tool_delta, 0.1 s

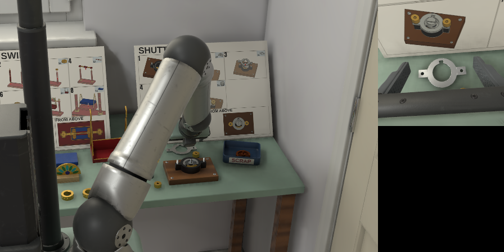R 19 953 1611, -15 70 69, 98 0 21, 104. Camera 995, 2 49 87, 100 -4 0

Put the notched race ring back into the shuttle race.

R501500500500500500500
